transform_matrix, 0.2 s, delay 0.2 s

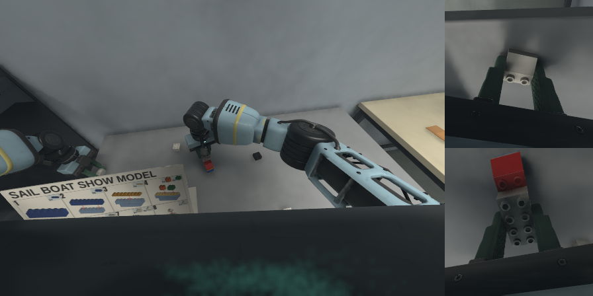R 496 62 78, 0 0 -100, -39 92 0, 31. L 457 525 14, -3 -24 -97, 99 -13 0, 31. Base. Head -2 54. Camera 142 -3 602, 59 -2 -81, -4 -100 0
right matrix: -0.920 -0.393 0.001 0.496 -0.393 0.919 0.005 0.062 -0.002 0.004 -1.000 0.078; gripper: 0.031
left matrix: 0.132 0.991 -0.030 0.457 0.962 -0.135 -0.237 0.525 -0.239 0.003 -0.971 0.014; gripper: 0.031
base: 0.000 0.000 0.000
head: -0.036 0.942

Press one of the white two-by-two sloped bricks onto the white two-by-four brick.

right matrix: -0.919 -0.393 -0.008 0.496 -0.393 0.919 0.005 0.061 0.006 0.008 -1.000 0.094; gripper: 0.052
left matrix: 0.136 0.990 -0.031 0.457 0.961 -0.139 -0.237 0.523 -0.239 0.002 -0.971 0.030; gripper: 0.000
head: -0.034 0.942
